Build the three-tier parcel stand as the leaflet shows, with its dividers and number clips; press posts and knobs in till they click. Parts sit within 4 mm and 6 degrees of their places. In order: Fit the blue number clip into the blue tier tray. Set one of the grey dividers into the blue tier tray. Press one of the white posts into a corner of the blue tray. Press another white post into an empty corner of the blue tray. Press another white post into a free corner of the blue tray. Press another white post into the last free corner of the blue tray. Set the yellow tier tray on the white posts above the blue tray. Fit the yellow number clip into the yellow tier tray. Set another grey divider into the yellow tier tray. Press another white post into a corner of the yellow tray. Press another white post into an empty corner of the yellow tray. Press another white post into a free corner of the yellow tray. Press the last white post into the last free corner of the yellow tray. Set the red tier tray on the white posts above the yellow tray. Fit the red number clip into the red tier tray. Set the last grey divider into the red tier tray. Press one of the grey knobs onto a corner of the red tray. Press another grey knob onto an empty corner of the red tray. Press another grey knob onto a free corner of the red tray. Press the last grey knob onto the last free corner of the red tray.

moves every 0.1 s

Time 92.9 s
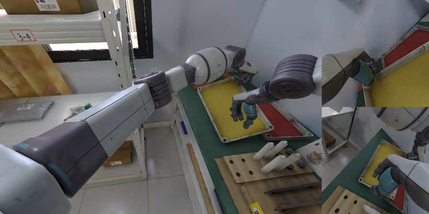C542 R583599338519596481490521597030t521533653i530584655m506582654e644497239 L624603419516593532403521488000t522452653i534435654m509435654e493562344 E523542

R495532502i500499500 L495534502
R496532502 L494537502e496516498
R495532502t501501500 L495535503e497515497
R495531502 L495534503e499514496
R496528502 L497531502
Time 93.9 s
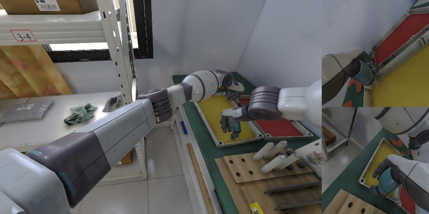C542 R580621340519596481489521597028t522534653i530583655m506582654e643507250 L622633421516593532403521488000t522451653i534434655m509433655e494576340 E523542

L499521500
L499519500t500478491i497512495m499509495
L500515500
L501508499
hold
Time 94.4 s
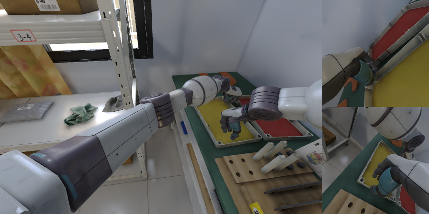C542 R580621340519596481489521597028t522534653i530583655m506582654e643507250 L622640421516593533403521488000t521451653i534434655m509433655e496580337 E523542

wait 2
L499501501t500483494i497509497m499507497
Lt500494498i499503499m500502499
Lt500501500i501500500m500499500
Li501500500
Lt500501500i500500499
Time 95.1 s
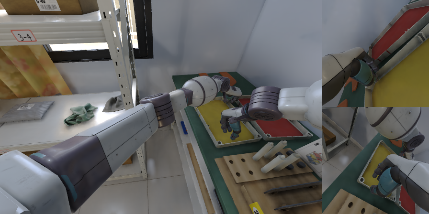C542 R580621340519596482489521597028t522534653i530583655m506582654e643507250 L621641421516593533403521488000t521453653i535433655m510431656e496580337 E523542

L501500500t500501500i499499500m500499500
Lt500503500i499497500m500497500
Lt500507500i500492500m500492499
Lt500511500i500490500m500490499
Lt500512500i500489500m500489499
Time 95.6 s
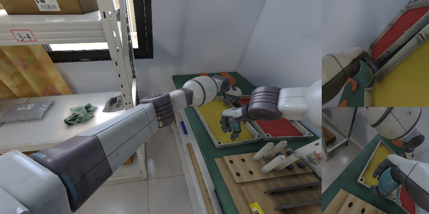C542 R580621340519596481489521597028t522534653i530583655m506582654e643507250 L622641421516593533403521488015t521460653i534425655m510424655e497580337 E523542

Lt500507500m500493500
Lt501502500
hold
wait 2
R500499500 L499499500
L499497500
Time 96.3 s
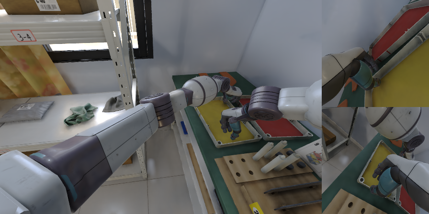C542 R580621340519596481489521597028t522534653i530583655m506582654e643507250 L621640421516593533403521488028t522466653i534418655m510417655e496580337 E523542

R500506500 L500490500
R500513500 L501481500
R500515500 L501474500e492488508
R500511500 L500473500e491487508
L500477500e493488506
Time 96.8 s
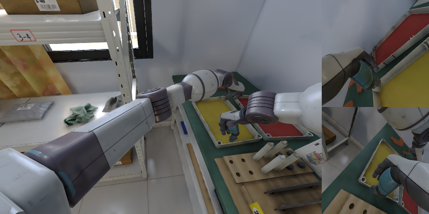C542 R580626340519596481489521597028t522534653i530583655m506582654e643510251 L621630421516593533403521488028t522466653i534418655m510417655e493576340 E523542

L499483500
R500500500 L500492499
hold
hold
hold
hold
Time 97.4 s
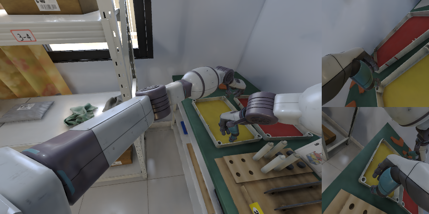C542 R580626340519596481490521597028t522534653i530583655m506582654e643510251 L621627421516593533403521488028t522466653i534418655m510417655e492574341 E523542

R502503499501499500500i499497499m500498500 L500505500500499500500t500498501i500503500m500502500
R504506497503498500500t500504500i499493499m500495500 L501510500500497500500t500495501i500506500m500505500
R506509496504498500500i500494500 L501516500500496500500t500495500m500506500
R507508496504498501500m500496500 L502517500500497500500t500498500i500502500m499501500
R507508497504498501500t500503500 L500520500500498500500t500492498i499504499m499503499
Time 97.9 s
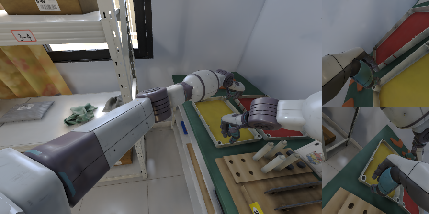C542 R582629339519597486487516598019t522537653i530576655m506577654e645513248 L622632421515593533404521484019t522462653i534424655m509422655e494576340 E523542

R506508497504497500500t499500500i500498500 L500521501t500499500i500501500m500502500
R506510497504497500500t500508498i500494498m500497499 L499521501t500496499i499502499m500502499
R506512497503498500500t500501500i499500500m500499500 L500517500t500501500i500499500m500501500
R504517498t500503499i500498499m500499499e505518495 L501509499t500501500
R502520499t501509498i500495498m500497499e502518502
